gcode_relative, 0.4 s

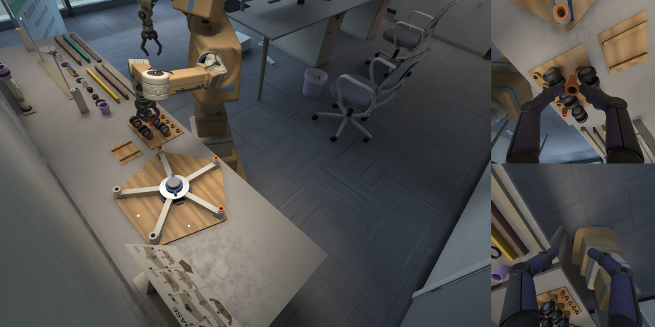R 302 -362 188, 0 0 -100, -100 -9 0, 46, tips 0 -31 146, 0 31 147. L 336 221 157, 0 -13 -99, 99 11 -2, 20, tips 0 17 146, 0 -20 147. Base. Camera 194 1295 1067, -22 -61 -76, -97 24 9

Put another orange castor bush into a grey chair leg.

T1 G91 G1 X0.0 Y0.0 Z0.0 A0.0 B0.0 C0.0 S45.6
T2 G91 G1 X49.5 Y101.0 Z0.5 A0.9 B-1.2 C24.4 S4.5
